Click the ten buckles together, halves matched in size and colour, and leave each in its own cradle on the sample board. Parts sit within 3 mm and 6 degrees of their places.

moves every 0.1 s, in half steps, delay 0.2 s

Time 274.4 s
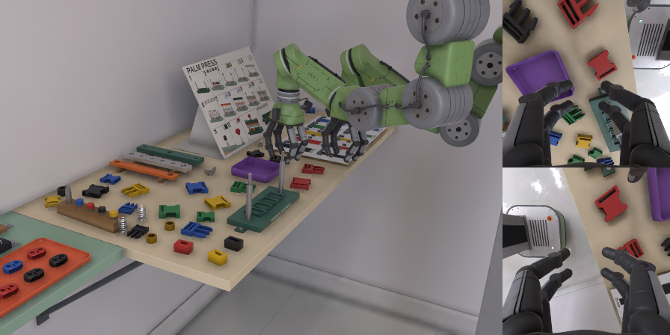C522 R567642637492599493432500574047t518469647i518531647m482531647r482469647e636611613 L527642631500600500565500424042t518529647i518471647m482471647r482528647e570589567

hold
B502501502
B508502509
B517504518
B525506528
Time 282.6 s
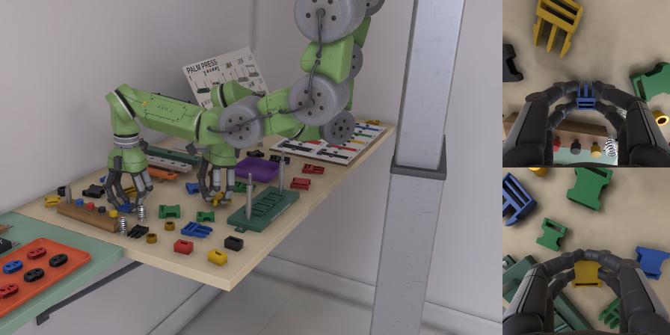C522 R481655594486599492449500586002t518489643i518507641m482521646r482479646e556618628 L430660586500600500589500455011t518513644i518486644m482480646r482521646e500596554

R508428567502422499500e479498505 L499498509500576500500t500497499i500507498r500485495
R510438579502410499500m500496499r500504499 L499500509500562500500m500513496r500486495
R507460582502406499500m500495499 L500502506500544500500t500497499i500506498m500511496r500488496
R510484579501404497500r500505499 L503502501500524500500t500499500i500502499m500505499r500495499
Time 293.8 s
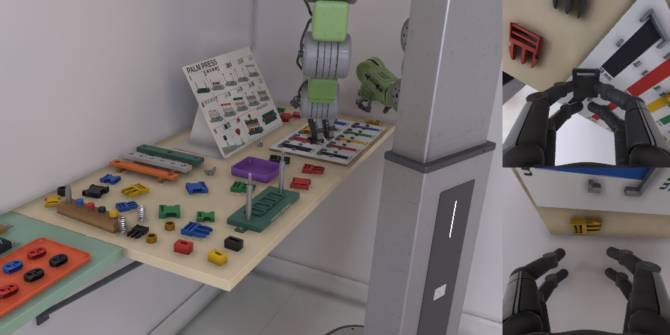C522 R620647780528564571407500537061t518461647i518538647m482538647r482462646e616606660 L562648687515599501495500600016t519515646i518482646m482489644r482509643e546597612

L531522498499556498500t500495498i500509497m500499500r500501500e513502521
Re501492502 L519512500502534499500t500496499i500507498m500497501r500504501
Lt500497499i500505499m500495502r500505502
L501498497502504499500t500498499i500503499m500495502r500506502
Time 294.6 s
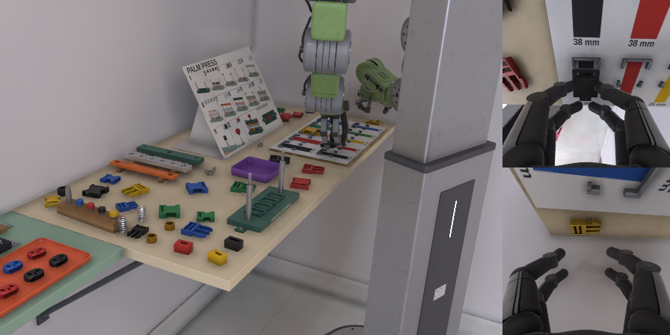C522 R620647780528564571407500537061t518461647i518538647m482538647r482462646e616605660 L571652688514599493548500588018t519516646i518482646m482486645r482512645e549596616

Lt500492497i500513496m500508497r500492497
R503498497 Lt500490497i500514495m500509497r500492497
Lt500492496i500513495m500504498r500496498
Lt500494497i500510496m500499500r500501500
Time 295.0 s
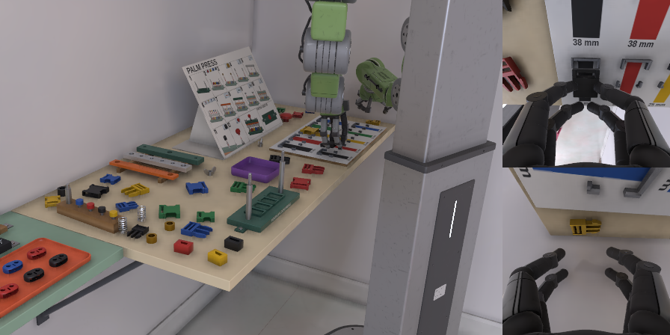C522 R620647780528564571407500537061t518461647i518538647m482538647r482462646e617605660 L571652688514599493547500588016t519515646i518483646m482492643r482507643e549596616

R499496496 Lt500496498i500507497m500497501r500503501
Lt500496499i500506498m500496502r500504502
R499502498 L499500498t500493498i500510497m500501500r500499500
R499522498 L499512498t500491497i500512496m500504498r500496498
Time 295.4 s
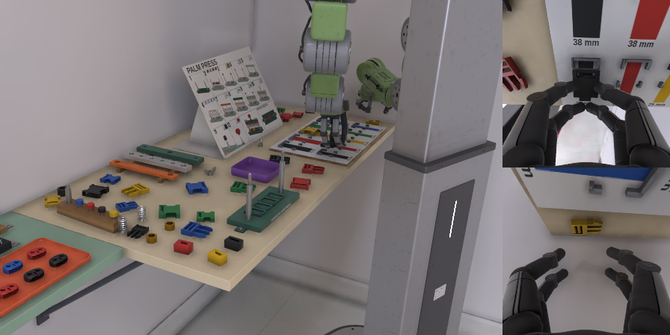C522 R620647780528564571407500537061t518461647i518538647m482538647r482462646e617605659 L570652688514599493547500588016t519515646i518483645m482491643r482508643e549596616

R499542498500498500500 L499524496t500492497i500511496m500504498r500496498
R499546498 L495524498t500494498i500510497m500501500r500499500
R499538498t500503500i500497500m500497500r500503500 L494516500t500496499i500507498m500499501r500501501
R499526498t500508500i500492500m500492500r500508500 L496508499t500498499i500502499r500501500
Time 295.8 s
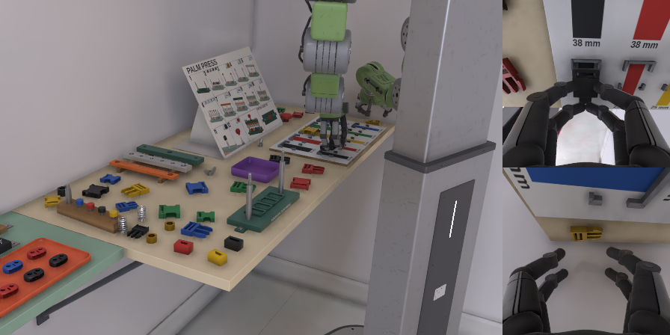C522 R620653780527565571407500536061t518461647i518538647m482538647r482462646e617605660 L570656688514599493547500588016t519515646i518483646m482492642r482506642e549596616

R501514496t500512500i500488500m500488500r500512500 L497504499t500500499i500499500m500500499
R501504496t500508499i500488498m500488498r500512498 L499500498t500501500i500499500m500499500
Rt500500499i500499500m500499500r500501500 Lt500502500i500499500m500498500r500502500
Rt500499500m500498501r500502501 Lt500503500i500498500m500497500r500503500
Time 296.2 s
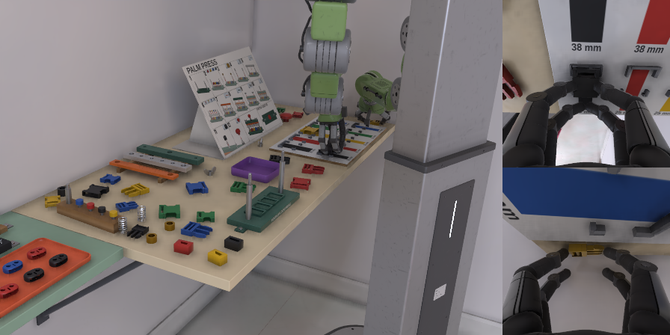C522 R620658781527564572407500536046t518470647i518531647m482530647r482470647e616605660 L569658688514599493547500588019t518516646i518481646m482492643r482507642e548596616

R499496498t500514497i500482495m500485496r500515496 Lt500506500i500494500m500492501r500509501
R499480498t500526492i500466487m500467487r500533487 Lt500511501i500488501m500485503r500517503
R497460499500498500500t500533487i500456479m500460479r500539479 L499496498t500512500i500487500m500482503r500519503
R487448494502496499500t500525491i500464485m500479490r500520490 L499488498t500509500i500491500m500486502
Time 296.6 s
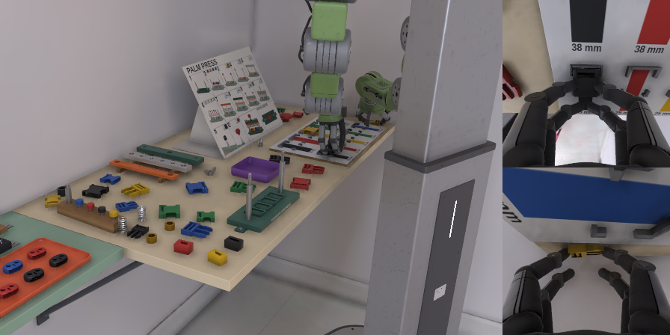C522 R620657780527564571407500536040t518472646i518528646m482519645r482481644e617605660 L569658688514599493547500588027t518521646i518477646m482486643r482513643e548596616

R474450486500492500500t500520494i500469489m500493498r500506499 L499476496i500497500m500491501r500509501
R452468476500488500500t500511498i500478494m500502503r500497504 L496468495500490500500e498504501
R433486472500484500500t500505500i500486497m500509505r500491505 L490464495501478502500t500498500i500502500m500502501r500498501
R428500468500480500500t500504500i500487497m500510504r500490504 L482466496501464502500t500496500i500505500m500504501
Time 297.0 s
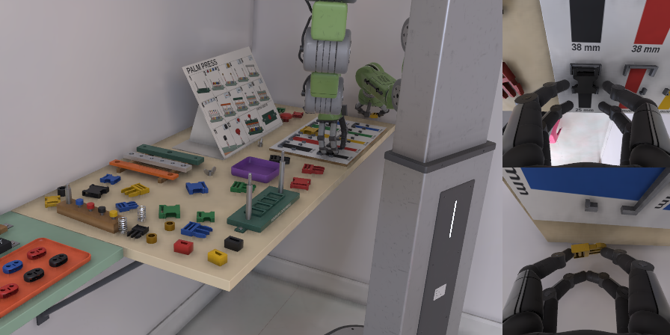C522 R616648779524564573405500532038t518476645i518530647m482506640r482494640e616606657 L569655688514599493547500588048t518532646i518467646m482470646r482530646e548596616

R426496468502480499500t500504499i500489497m500509503r500491503 L475474494499450503500t500496500
R425498466500480500500i500491498m500506502r500494502 L468484494499436503500t500496500i500505500m500503500r500497500
R425498466501480502500t500504499i500493498m500505501r500495501 L466490493499428503500m500505499r500496500
R428500468501480502500t500503500m500505501r500496501 L463494491501426502500t500491498i500513497m500515496r500485496
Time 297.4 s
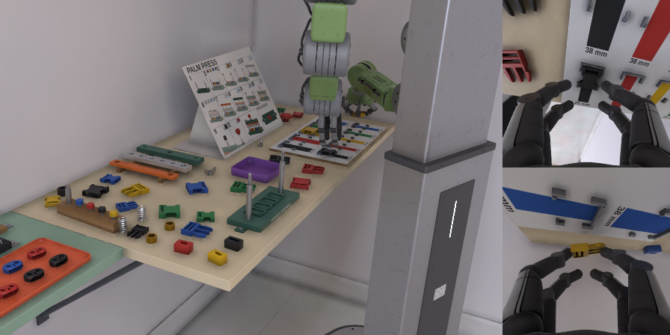C522 R600648773515564575402500519040t518473647i518529647m482515645r482484645e616607652 L565649688514599497518500598040t518528646i518471646m482473647r482527647e546597613

R426498468500478500500i500495499r500496501 L463498491499424503500t500498500i500503500m500503500r500497500
R425498466500478500500m500503501 L463500491499422504500t500501501i500499501m500496501r500503501
R425498466500480500500t500503499i500496499r500498500 L464500493499422504500
R428498468501480502500m500502500r500498500 L464500493499424503500
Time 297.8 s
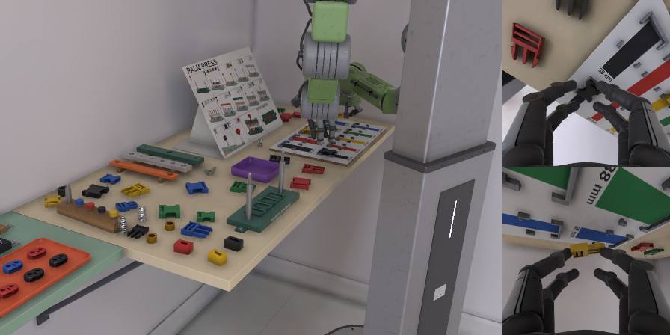C522 R584648766503564576400500504040t518472647i518529647m482520646r482479646e617608649 L558648687512599504465500594027t518522646i518479646m482481645r482519645e544598607

R426498468501480502500i500496499 L464498493499424503500i500499500
R426500468500478500500 L463498491497424503500e495506491
R426498468500478500500m500501500e494492502 L464498493496424501500
R428498468500480500500i500496499 L464500493496424501500e495502498
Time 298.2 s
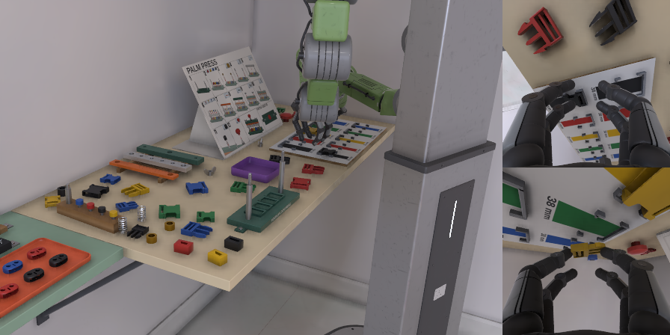C522 R568648760492564576400500490040t518473647i518529647m482522646r482477646e616608648 L550648686506600508420500561034t519525647i518475647m482475647r482525647e543598604

R426498468501480502500r500499500e491492505 L464498493496422501500
R427502466498480501500 L463500491496422501500
R426494468500478500500 L465494495498424501500e495496504
R428498468500478500500r500501500 L464496493497424499500
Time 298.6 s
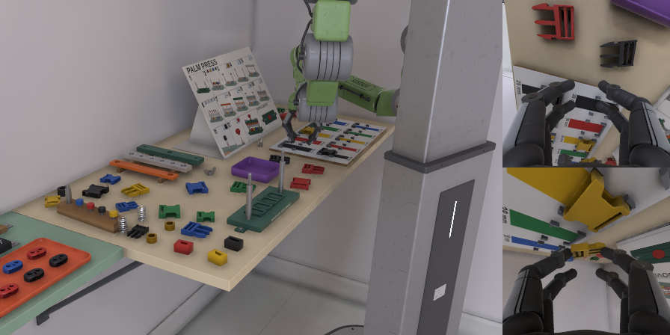C522 R553648754482564575403500476040t518473647i518529647m482523646r482476646e614607649 L542648685501600507400500509034t519525647i518475647m482475647r482525647e542597604

R428500470501480502500i500495499m500499500 L465490495497424499500
R443516475499484503500 L464488493496424499500
R462536481498488501500 L464488493497422499500
R482542489 L462488494497422499500
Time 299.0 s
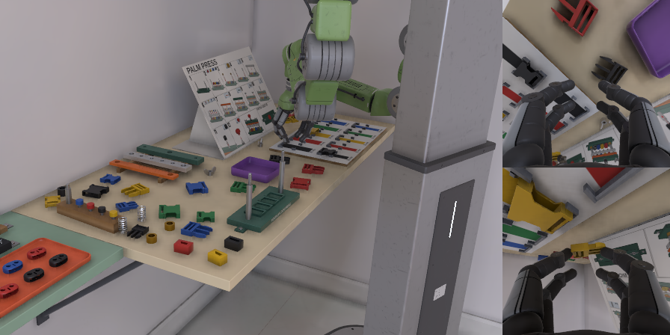C522 R537648748471564571407500462040t518473647i518529647m482523646r482477646e611607650 L534646684498600505410500455034t519525647i518475647m482475647r482525647e541596605

R494536496t500502500i500497499 L464488493497424499500
R501524497t500501500i500499500 L465488495499424498500
R502512499t500499500i500501500m500501500r500499500 L464488493499424498500
Ri500501500m500502500r500498500 L466488493499426496500e488494508
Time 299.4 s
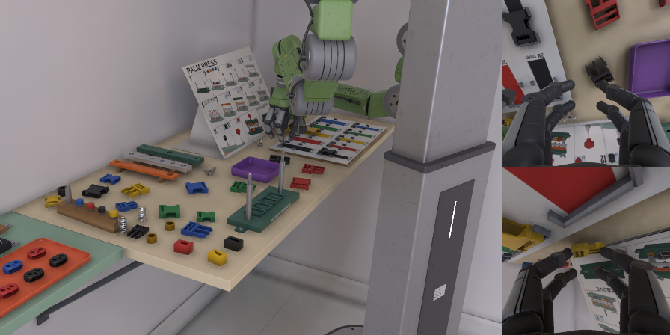C522 R533656746469565570409500459041t518472647i518529647m482522646r482477646e610607651 L526644683498600501448500415034t519525647i518475647m482475647r482525647e539593607

Rt500498500i500502500m500503500r500497500e498494501 L468490494499434496500
Rt500497500i500503500m500503500r500497500 L475492496499448498500
Rt500494500i500507500m500508500r500492500 L482494498500462500500
Rt500490500i500511500m500514501r500487501 L492498496500480500500
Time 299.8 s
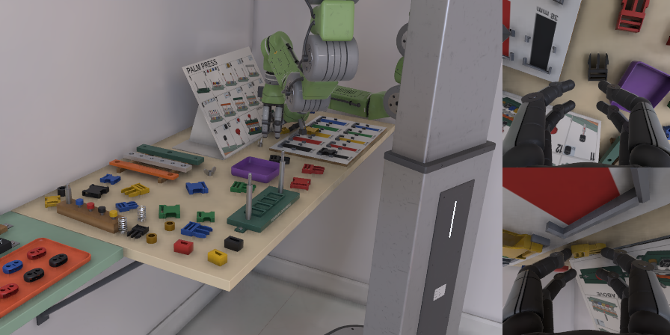C522 R533657746468564570409500459043t518471647i518531647m482524646r482475646e610606651 L519642682500600500496500400034t519525647i518475647m482475647r482525647e536591608

R501494497t500491499i500512499m500514500r500487500
R501484497i500506499m500510500r500491500 L501498497
R502470495t500504500i500496500m500495500r500505500
R509458484490498495500t500512500i500488500m500488500r500512500
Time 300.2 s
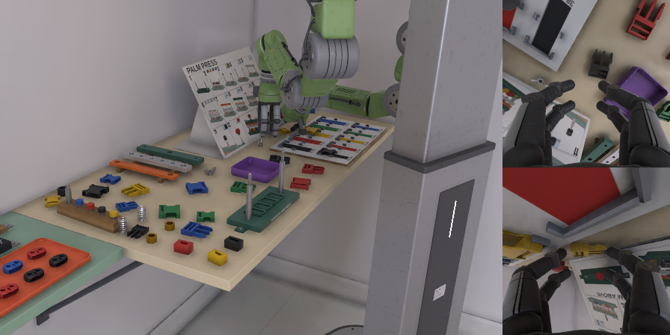C522 R533657746468565570409500459065t518461646i518542647m482537647r482463647e610606651 L518642682500600500509500400034t519525647i518475647m482475647r482525647e536590608

R517454469477496489500t500512500i500488500m500488500r500512500
R530464445457494479500t500505500i500488500m500495500r500505500
R539478423441490469500t500504500i500495500m500496500r500504500
R542482412433488466500t500503500i500495500
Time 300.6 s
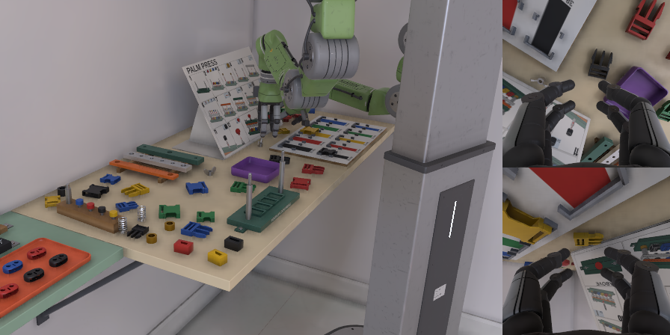C522 R536649741471573562410500457044t518471646i518532647m482528647r482472647e611606651 L518642682500600500509500400034t519525647i518475647m482475647r482525647e536591608

R544482411433488464500t500506499i500493498m500492498r500509498
R542478418435488463500t500501500i500498500m500499500r500501500
R541474423438488462500
R531476443454490469500
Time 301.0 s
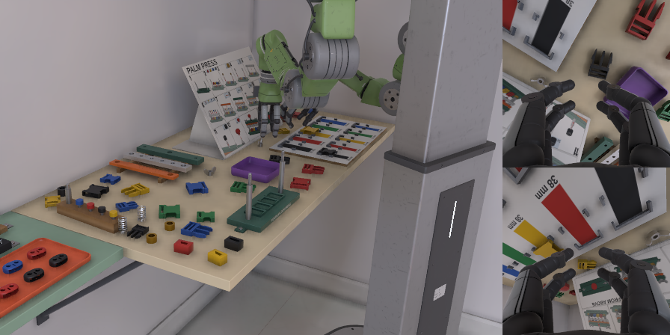C522 R545646722487597521413499451032t518476646i518524646m482523646r482477646e605604658 L518642682500600500508500400034t519525647i518475647m482475647r482525647e536591608

R519484468472494480500
R512494479480496486500
R511494482483498489500
R509492484
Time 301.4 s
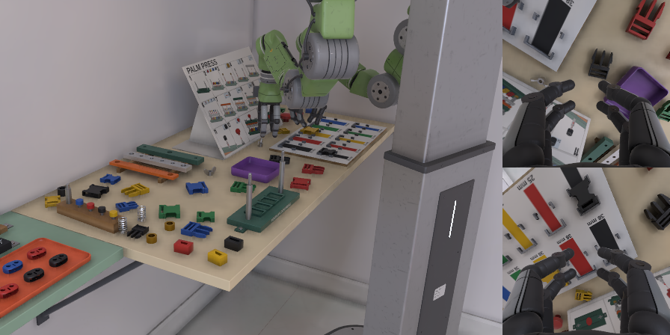C522 R551642712504600493416500446034t518475646i518525647m482525647r482475647e600601663 L517642682500600500508500400034t519525647i518475647m482475647r482525647e536591608

hold
hold
hold
hold
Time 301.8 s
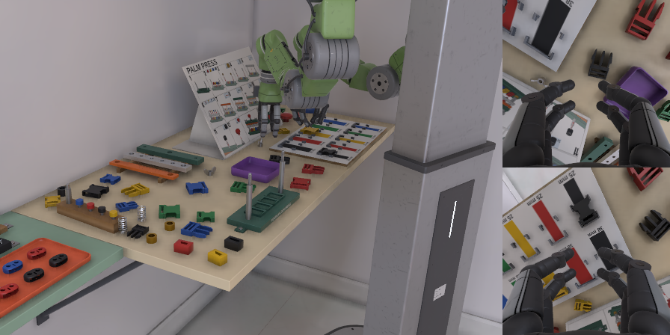C522 R552642709508599487416500445034t518475646i518525647m482525647r482475647e600597663 L518642682500600500508500400034t519525647i518475647m482475647r482525647e536591608

hold
hold
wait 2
L501498497 B501502502
B502508507
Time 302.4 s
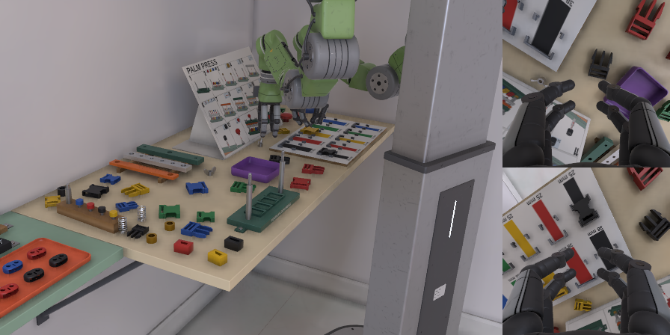C522 R552642709508599487416500445034t518475646i518525647m482525647r482475647e600597663 L518642682500600500508500400034t519525647i518475647m482475647r482525647e536591608

B505518515
B507527524
B510536532
B511545539
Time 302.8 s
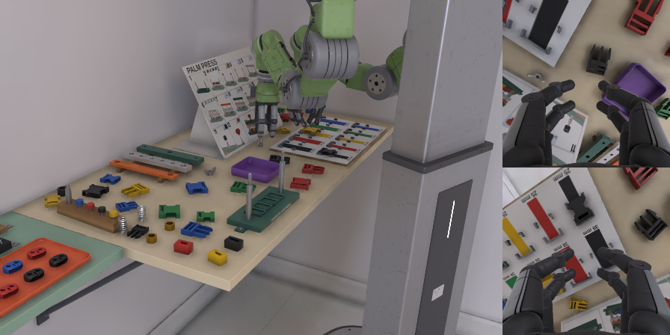C522 R546642707508599487418499443034t518475646i518525647m482525647r482475647e591597661 L512641678499600500511500401034t519525647i518475647m482475647r482525647e529591603

B513552545
B514558550
B515562555
B515566558
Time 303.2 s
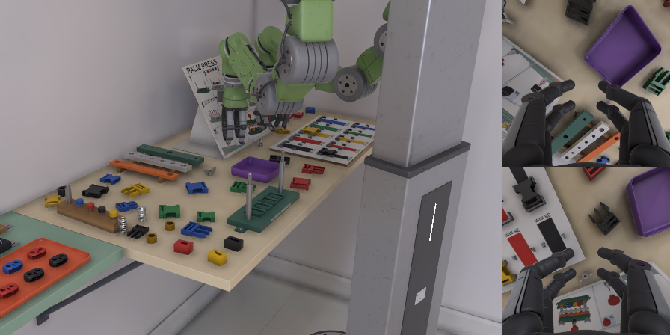C522 R514642691510599488425500433034t518475646i518525647m482525647r482475647e563597651 L484642659500600500523500403034t519525647i518475647m482475647r482525647e510591585

B516568560
B516569561
B516568560
B516567559
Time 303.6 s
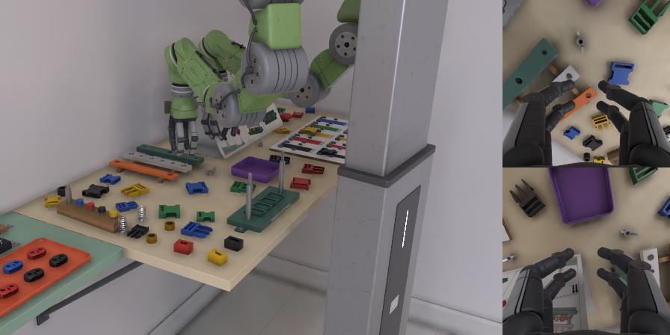C522 R474642663512599490438500422034t518475646i518525647m482525647r482475647e529597631 L450642626500600500539500408034t519525647i518475647m482475647r482525647e488591558

L504498499 B515564556
B514559552
B513552546
B511546540
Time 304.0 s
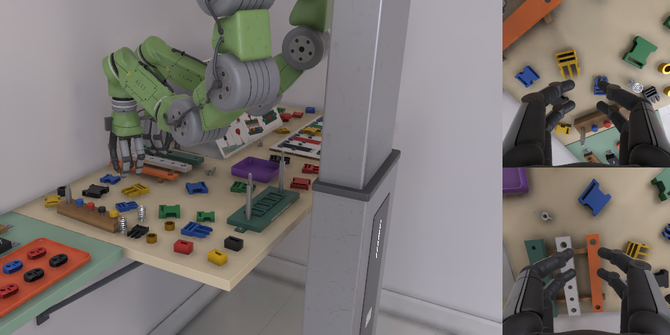C522 R439642629514599493452500412034t518475646i518525647m482525647r482475647e500597608 L421642588500600500554500416034t519525647i518475647m482475647r482525647e471591528

B509538533
B508529526
B506520518
B503510509
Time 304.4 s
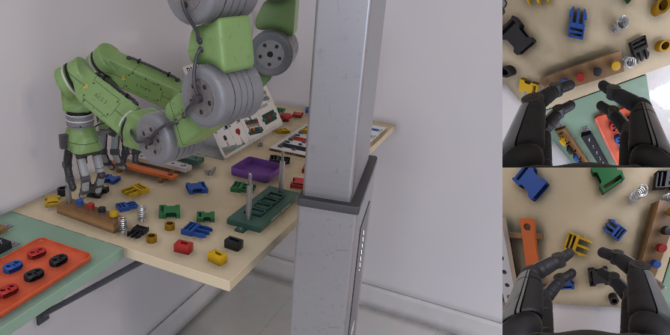C522 R420642603514599494462500408034t518475646i518525647m482525647r482475647e484597591 L407642561500600500563500422034t519525647i518475647m482475647r482525647e463591509

hold
hold
hold
hold
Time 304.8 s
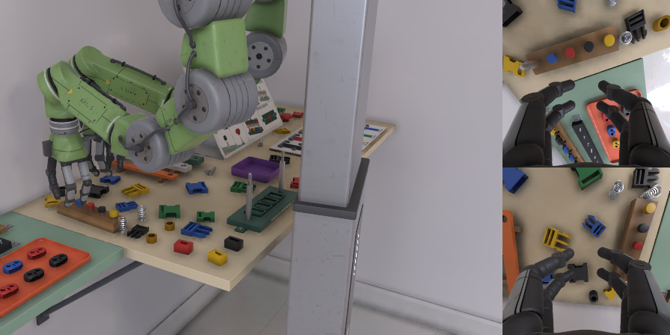C522 R416642598514599495464500407034t518475646i518525647m482525647r482475647e481597588 L404642555500600500565500424034t519525647i518475647m482475647r482525647e462590506

hold
R499498498 L497498497502498499500
R499502511 L490486514503486497500
R500506525 L480470534506470494500
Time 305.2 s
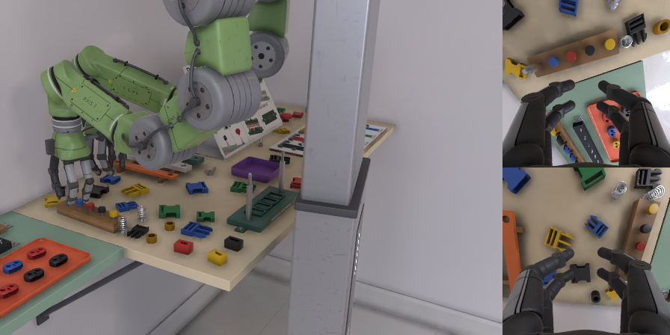C522 R416642598514599494464500407034t518475646i518525647m482525647r482475647e481597588 L404642556500600500565500424034t519525647i518475647m482475647r482525647e462590506

R498510545500502500500 L464458563514448491500
R497514560 L450454583520430489500
R495516572502502499500 L443462592521420488500
R495516572502502499500 L443482592525418492500
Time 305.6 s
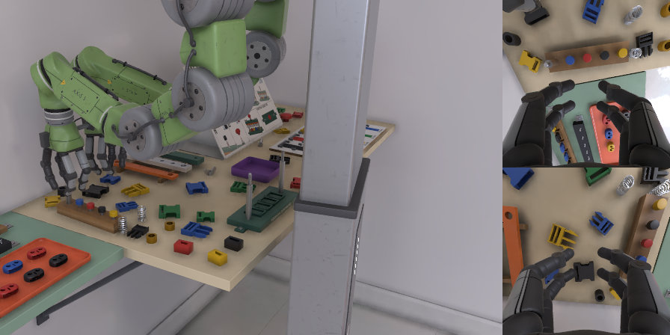C522 R415643605514599494463500407034t518475646i518525647m482525647r482475647e479597591 L398636565504600508583501445034t519525647i518475647m482475647r482525647e453584513

R496514569 L444524591527416497500
R496514563501502502500 L448562588527420499500
R498510549 L459570571522436503500
R500506536 L472556548515456506500
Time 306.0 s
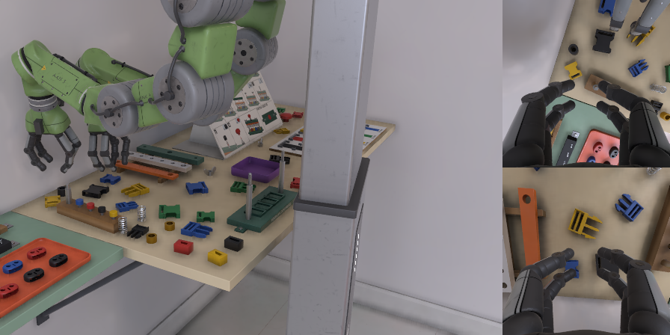C522 R414647620515599494462500407034t518475646i518525647m482525647r482475647e476597597 L386636585501597525600499500034t519525647i518475647m482475647r482525647e444580521

R502502518 L487538524508478506500
L498526505506492504500
L501512497
hold
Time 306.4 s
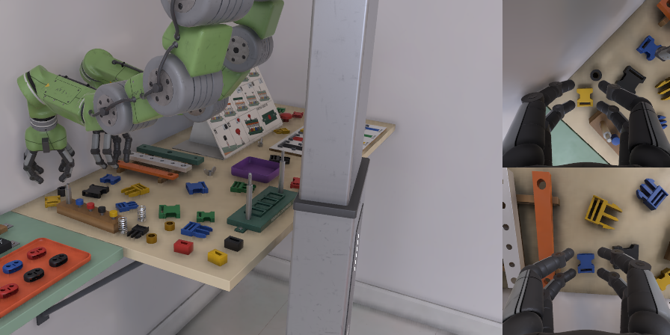C522 R414649627514599494462500408034t518475646i518525647m482525647r482475647e475596599 L380647595492594532596499527034t519525647i518475647m482475647r482525647e444581523

hold
L501500497
R499502498 L501502497
R501522497 L501508497508498504500
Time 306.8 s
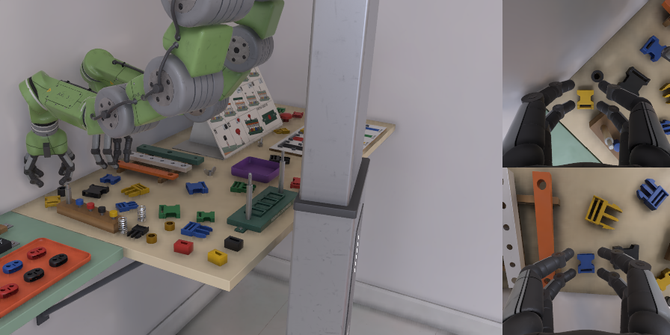C522 R414649627514599494462500408034t518475646i518525647m482525647r482475647e475597599 L381648595491594533596500527034t519525647i518475647m482475647r482525647e444582523

R501542497 L501516496516498505500
R503546497 L502526493521498506500
R501538497t500502500i500497500m500497500r500503500 L501530496522498507500
R503526497502498499500t500504500i500495500m500495500r500505500 L503534497515498506500
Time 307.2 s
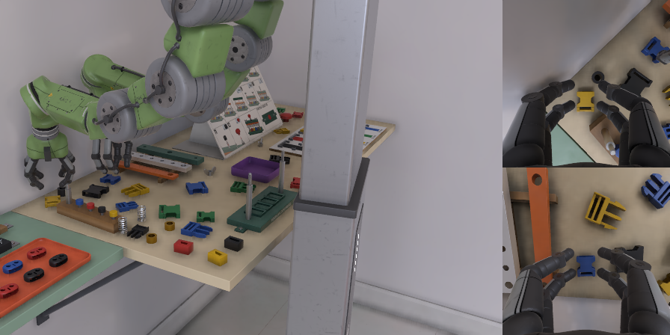C522 R414655627515599494462500408034t518475646i518525647m482525647r482475647e475597599 L380651595489591540596500528034t518525647i518475647m482475647r482525647e447586519

R502514499t500504500r500505500 L501532497510498503500t500496500i500503500m500503500r500497500
Rt500504500i500495500m500495500r500505500 L499524498t500494500i500505500m500505500r500495500
Rt500504500i500495500m500495500r500505500 L501516497t500494500i500505500m500505500r500495500
R501500497t500504500 Lt500494500i500505500m500505500r500494500
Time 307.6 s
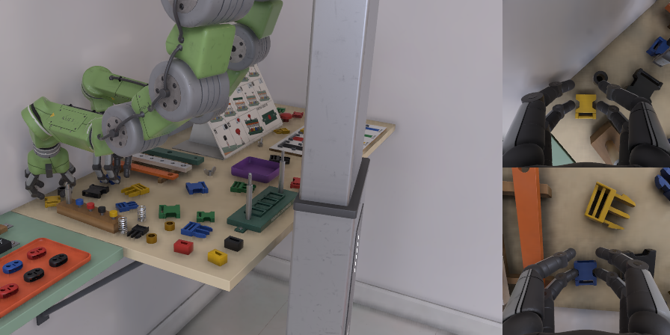C522 R414660627515599495462501407026t518479646i518521647m482521646r482480647e475598599 L380658595485587548596500529031t519523647i518476647m482476647r482524647e448589517

R501498497i500496499m500496499r500505499 Li500505500m500505500r500495500
R501486497t500508497i500487495m500486495r500515494 Lt500497499i500505499m500504499r500495499
R503472497500498500500t500514494i500479490m500477490r500524489 L501500497t500491496i500513495m500513495r500486495
R516458490500488500500t500511495i500483492m500478490r500522490 L501488497t500500499i500501500m500503500r500497500
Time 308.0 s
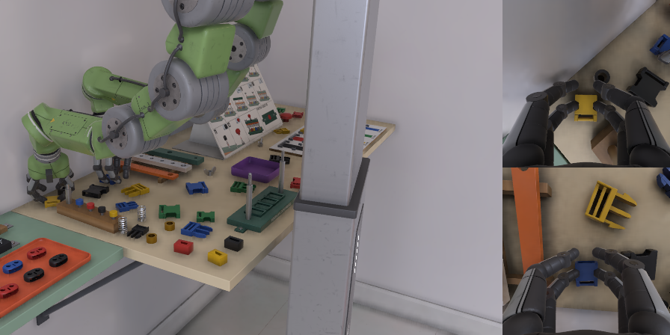C522 R414660627515599495462501407016t518483646i518516646m482518647r482482647e475598599 L380659595485586548596500530018t519516647i518482647m482481647r482519647e448589516

R536452477500474500500t500504498i500494497m500483492r500517493 L506472498500502500500t500502501r500497500
R565454461500452500500t500493504i500513506m500500501r500498502 L524456502500508500500m500503500
R586462447500434500500t500493504 L550448504500512500500
R599476443499426498500 L585434502501516502500m500504499r500496499
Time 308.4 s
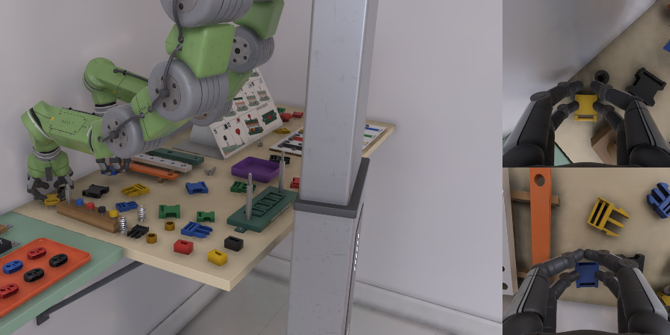C522 R418652624515599497475501403000t518491643i518504641m482516646r482485645e482600595 L381655595486587548596500529013t519515646i518485646m482482647r482518647e450589516

R601486442499424496500m500498500 L615428497500518500500m500505499
R599482443499424496500 L621448471500514500500
R595474444499426498500r500501499 L614474444m500505499r500495499
R576474455499440498500m500498500r500502499 L598486416499504498500m500506498
